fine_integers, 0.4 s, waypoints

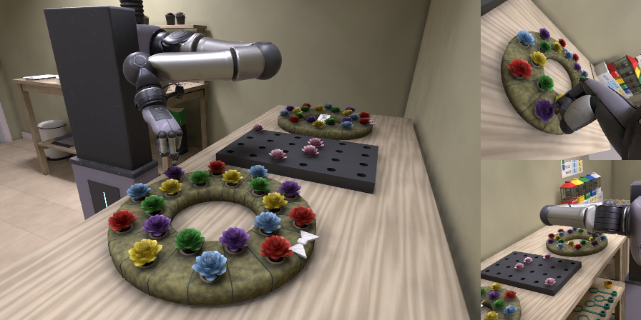R -249 -337 940, -1 0 -100, -49 -87 0, 0, tips 18 37 68, 14 41 105, 5 36 63, -8 33 55. Base. Camera -699 -695 1177, 84 38 -39, 41 -91 1
-24875,-33684,93962,30379,-7922,-97,0,1777,3674,6753,1421,4146,10501,518,3630,6255,-835,3347,5536,0,0,0

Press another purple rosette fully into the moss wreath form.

-24481,-33409,91446,30452,-7719,-64,0,1847,3687,6799,1395,4190,10480,513,3601,6273,-851,3364,5565,-6,-4,-1
